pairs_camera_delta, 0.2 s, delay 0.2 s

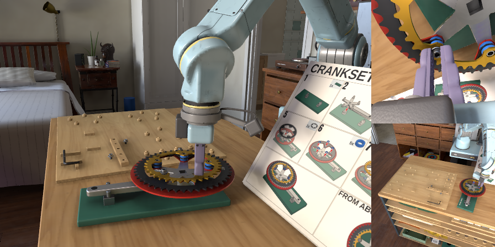R 25 78 563, -2 96 29, 4 -29 96, 9. Base. Camera 1156, 1 -96 -29

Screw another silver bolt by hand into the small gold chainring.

position x=-3 y=+0 z=+3 rotation rx=-0.3 ry=+50.4 rz=+14.9 grip=-2 | base forward=+0 left=+0 turn_left=+0.0
